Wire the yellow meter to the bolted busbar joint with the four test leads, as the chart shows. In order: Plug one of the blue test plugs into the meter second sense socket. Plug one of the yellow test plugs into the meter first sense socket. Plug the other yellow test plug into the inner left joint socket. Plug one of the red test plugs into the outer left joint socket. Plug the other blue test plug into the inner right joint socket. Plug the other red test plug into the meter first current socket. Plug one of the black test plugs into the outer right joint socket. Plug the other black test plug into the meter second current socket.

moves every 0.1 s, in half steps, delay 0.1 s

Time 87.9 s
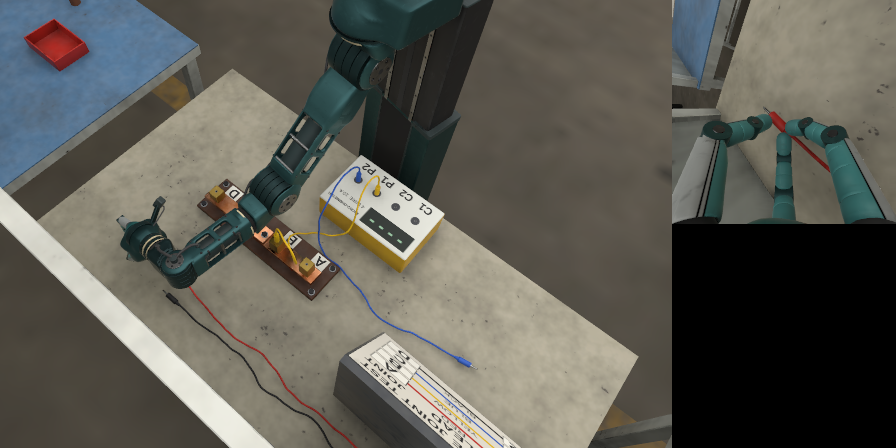C562 R389789393452577543557564448014t500475652i510505651m492505650e475752404

R467436537486516495500
R460434549481520493500
R457430558477522494500
R457430566478522498500
R462434569480520504500
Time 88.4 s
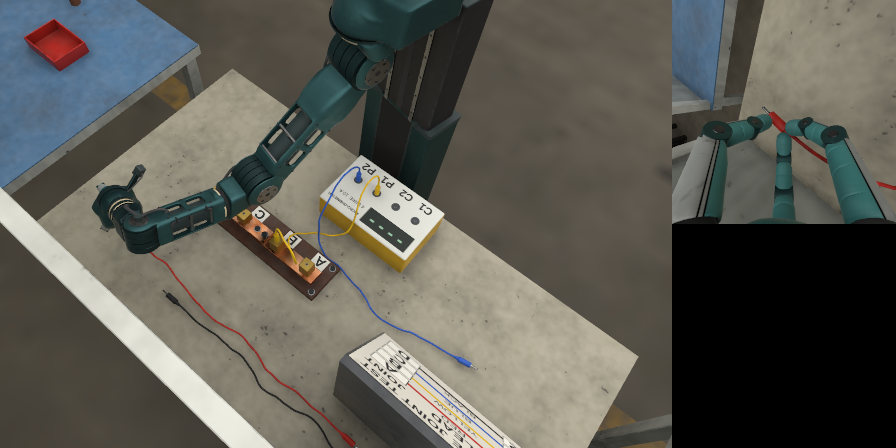C562 R379772406462585536548551429014t500475652i510505651m492505650e463745408

R475444568489514511500
R487456565495510516500
R497474558501504518500
R498486550505500518500
R489496543503500510500
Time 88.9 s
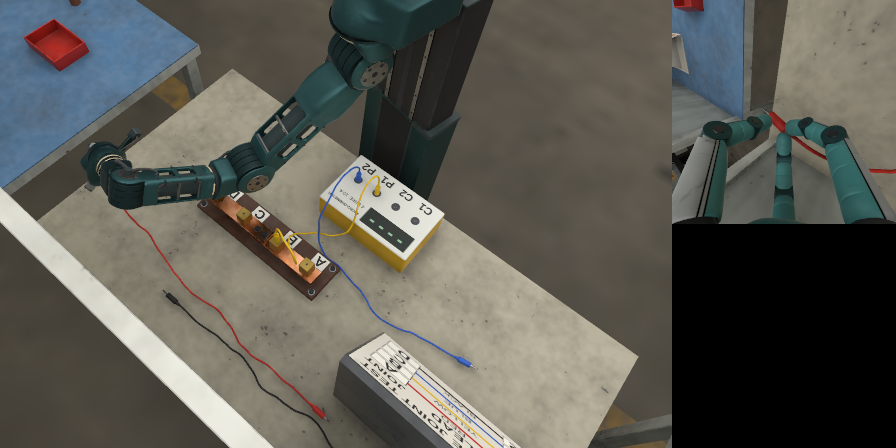C562 R375762422454582535537553424014t500475652i510505651m492505650e463749416

R481500534
R484500519498502500500
hold
hold
hold
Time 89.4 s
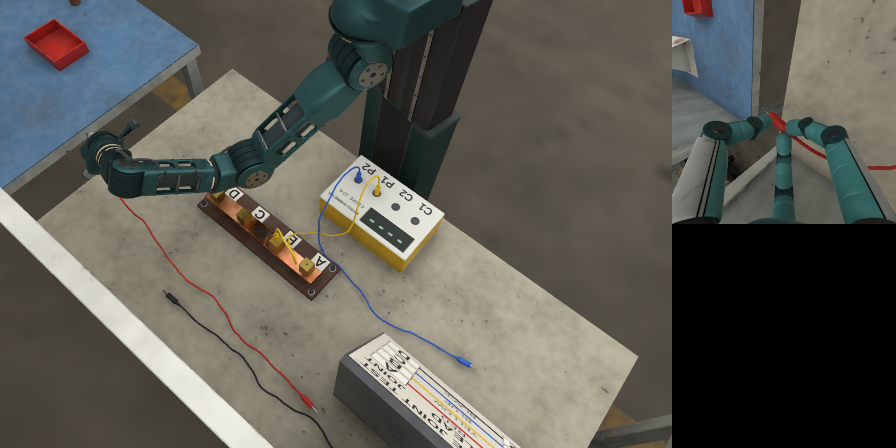C562 R372762426453581535535553423014t500475652i510505651m492505650e461748418

R500500500
hold
hold
R500496500
R500482500e500482500
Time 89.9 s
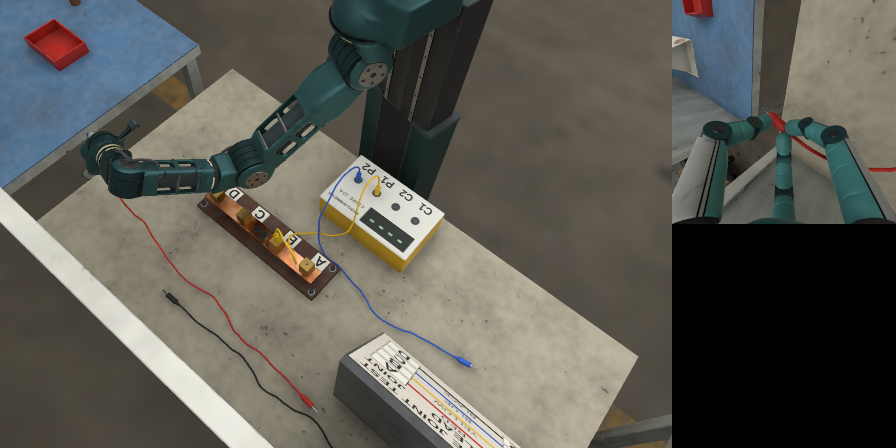C562 R372762426453581535535553423014t500475652i510505651m492505650e461748418

R500464500e500464500
R500452500e500452500
R502448500e498452500
R502448500e498454500
R500458500e500458500
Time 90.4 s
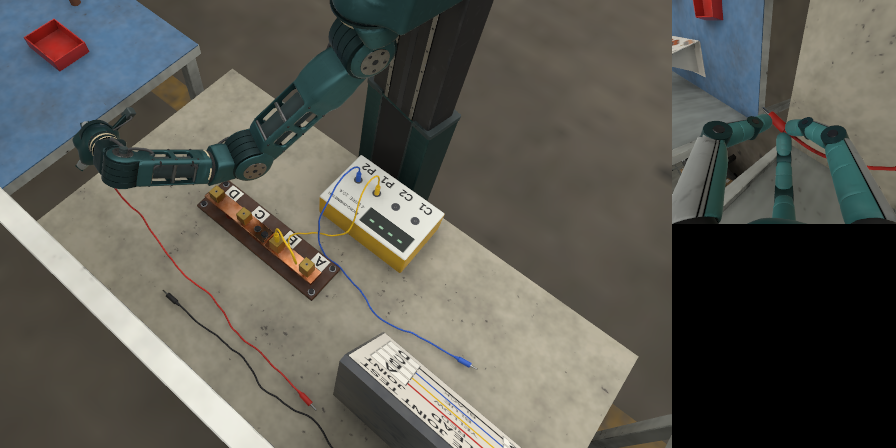C562 R372750426453581535535553423014t500475652i510506651m492505650e461738418

R500474500500500498500e502466502
hold
hold
hold
hold
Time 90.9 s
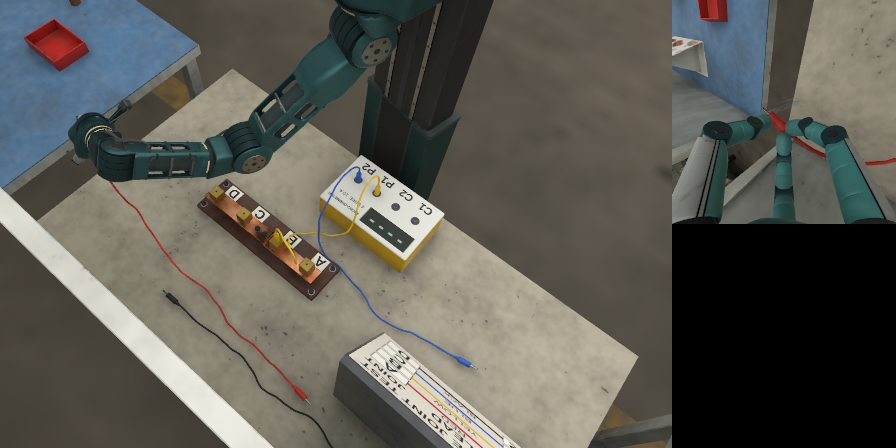C562 R372747426454582535536553423014t500475652i510506651m492505650e461733418

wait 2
R505518510504498496500
R508540521507498491500
R513558531511498485500
R515564535511498483500
R519564535511498483500
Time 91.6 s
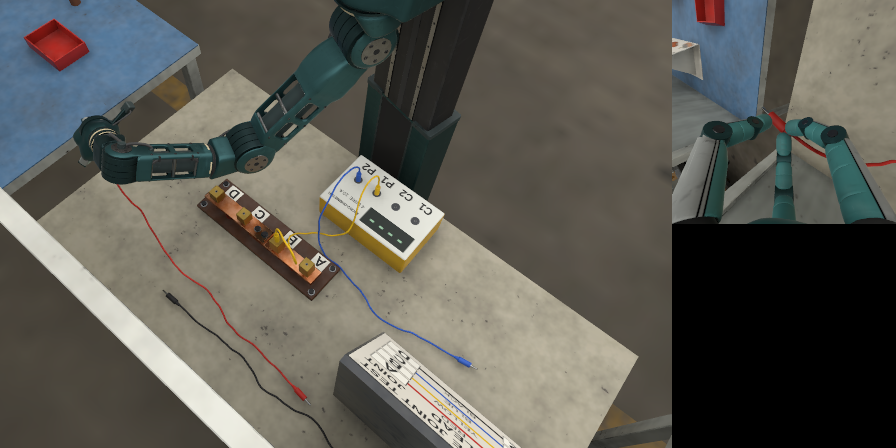C562 R374756431460583539541554426014t500475652i510506651m492505650e463737421

R519558531509500485500
R518548527509500487500
R514536521507498491500
R509522511504498496500
hold
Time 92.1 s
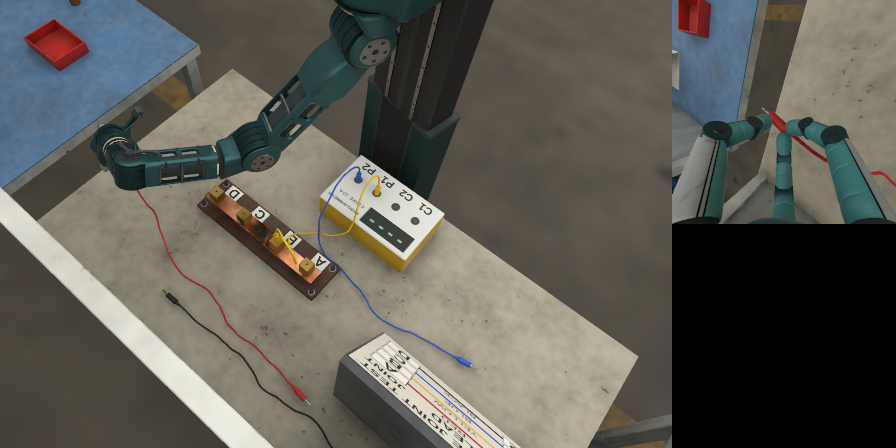C562 R379769438468584545547555431014t500475652i510506651m492505650e466740424

hold
hold
R505478488498500502500
R510456473495498506500
R520442452489496511500
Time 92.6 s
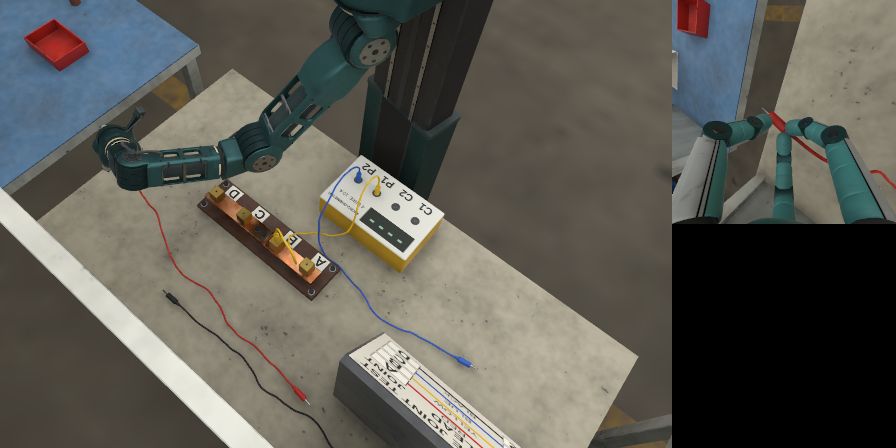C562 R379765436466584543547555430014t500475652i510506651m492505650e467741423

R533442435483496515500
R542442422480494520500
R545442414478492522500
R549446414474490520500
R551446414472490520500
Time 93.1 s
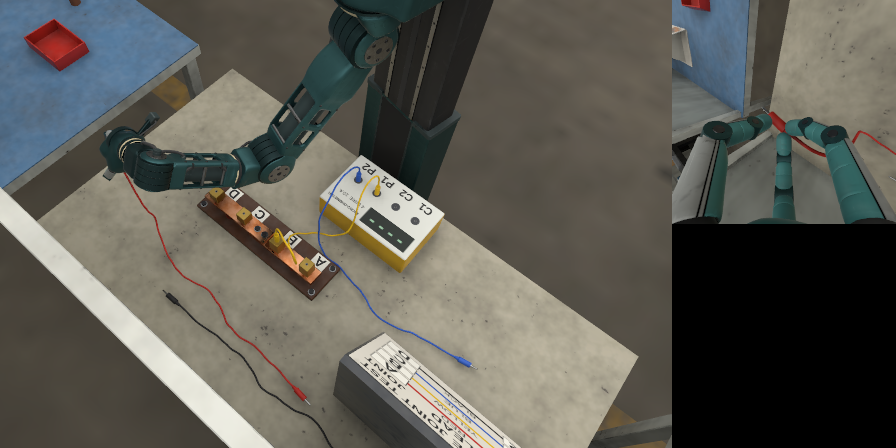C562 R390750415450583524543548424014t500475652i510506651m492505649e475744418

R553450415470490521500
R555450415469490519500
R557450417467488517500
R557450417467488517500
R558452419465488515500
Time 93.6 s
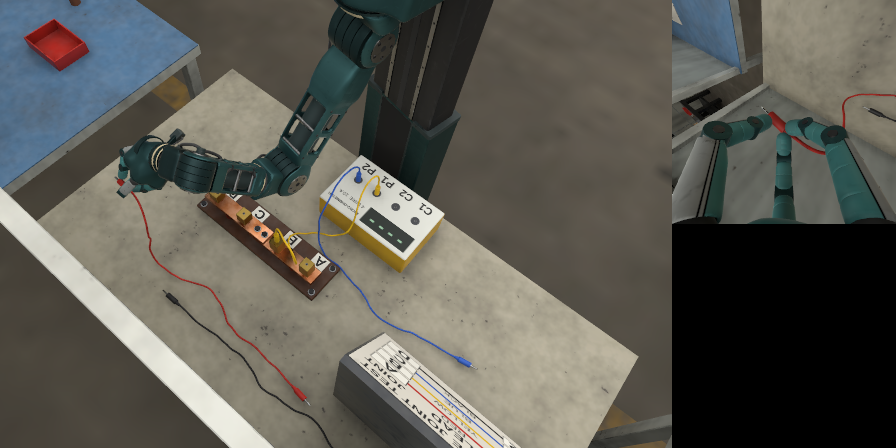C562 R404737393435576496544533416014t500475652i510506651m492505649e483746411

R558450421465486513500
R558450423465486513500
R556450423463486511500
R556450423463486509500
R556448425462486507500
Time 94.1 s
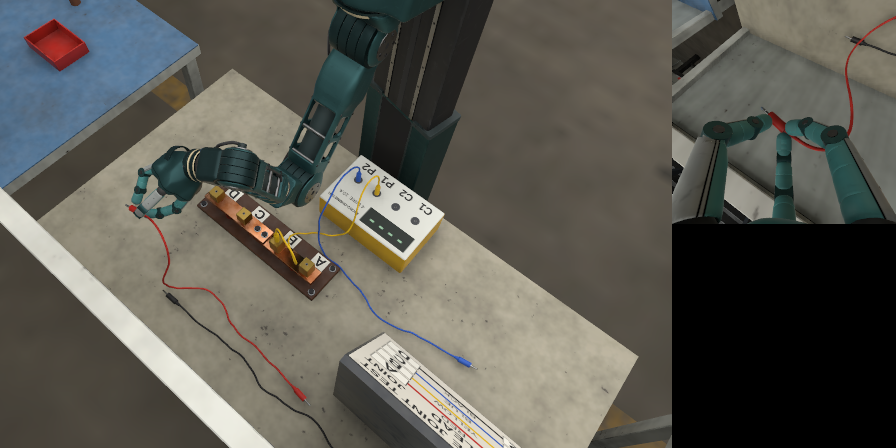C562 R419723372430562465551510415014t500475652i510506651m492505649e489746404

R556448425462486505500
R556448425462486505500
R556444423462484503500
R556444423464484501500
R554442423464484499500
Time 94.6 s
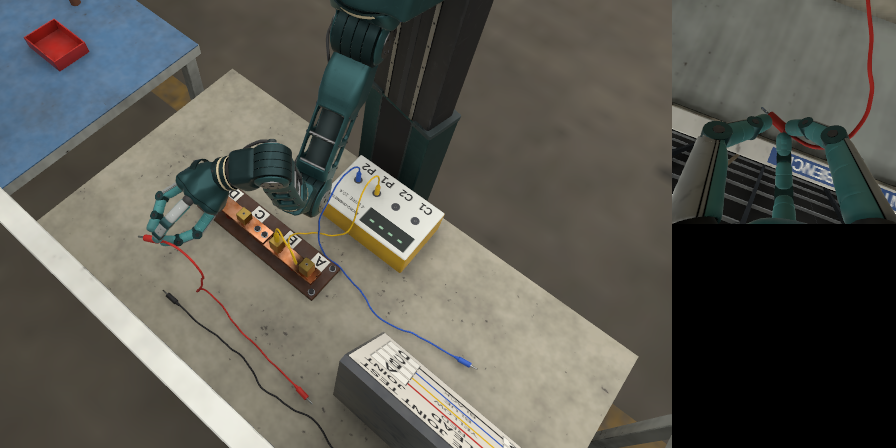C562 R434709351434543439562485423014t500475652i510506651m492505649e494742396

R554444421464484497500
R554442421463486495500
R554442421465486493500
R554440419467484491500
R552440420469484488500
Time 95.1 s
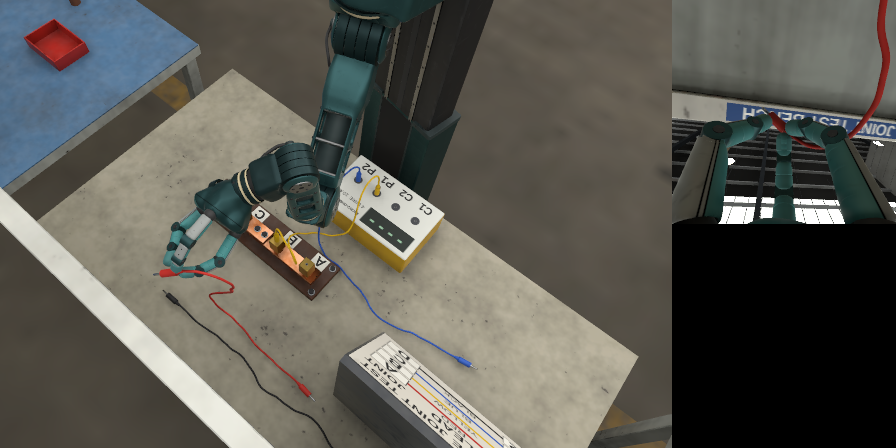C562 R448693330445524420569460440014t500475652i510506651m492505649e499735385

R552440420471484486500
R552440420471484484500
R551442418472484482500
R551442418476484482500
R551444416478484478500
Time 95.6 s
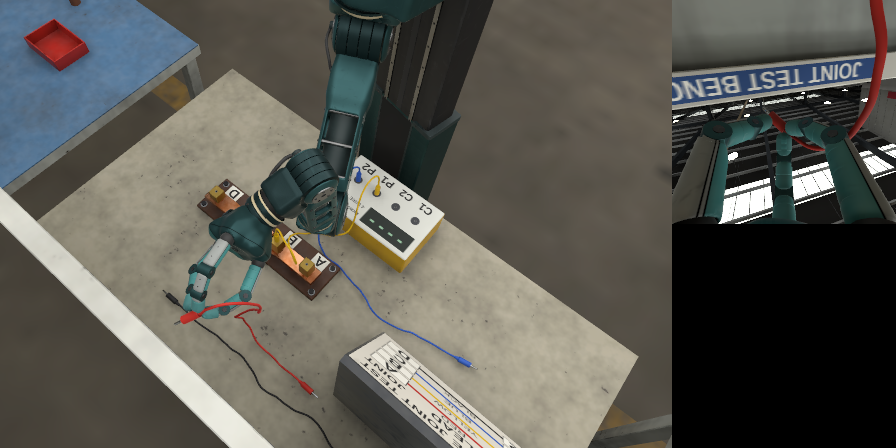C562 R462677308458510410568437462014t500475652i510506651m492505649e503723375

R549444416480484476500
R549446416482484471500
R549450416483484469500
R546458420487484467500
R540466428491486467500
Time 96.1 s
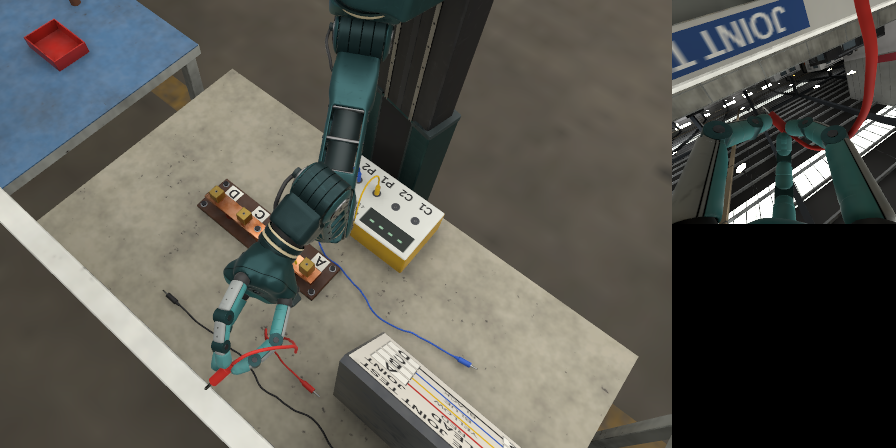C562 R475664286473504404553417481014t500475652i510506651m492505649e505707366

R533474443495488468500
R526480456498490472500
R519486466500492478500
R514492475501494484500
R507496485499496490500
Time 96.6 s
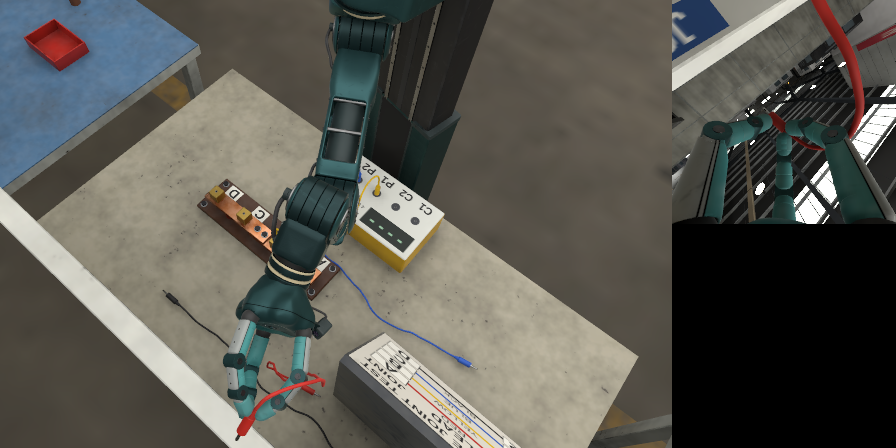C562 R482659275481508402534407486014t500475652i510506651m492505649e505695363

hold
hold
hold
hold
hold
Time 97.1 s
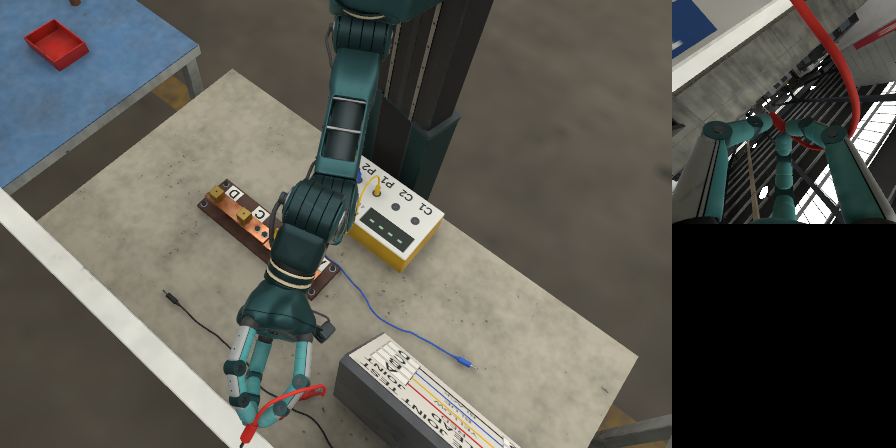C562 R483659274482507402532406487014t500475652i510506651m492505649e505694363

B496500497
B487500490
B476500482
B467501474
R507492511 B458501467
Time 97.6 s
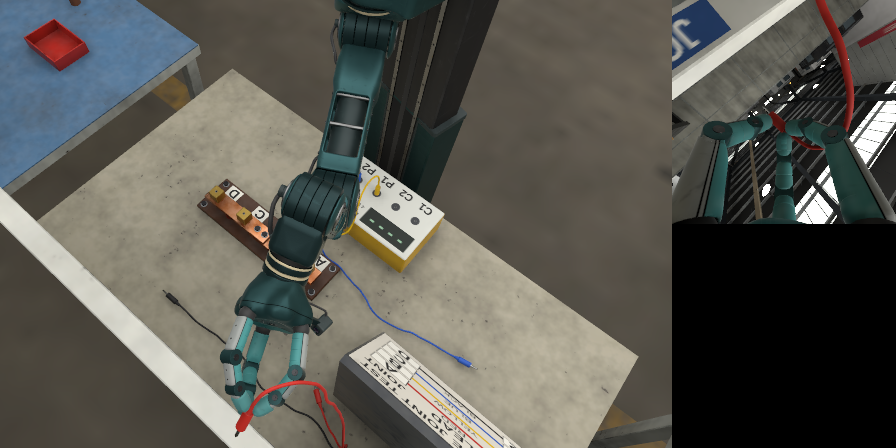C562 R481660281478508403531406485014t500475652i510506651m492505649e507694369

B449502461
B442502457
B436503452
B432503450
B429503447
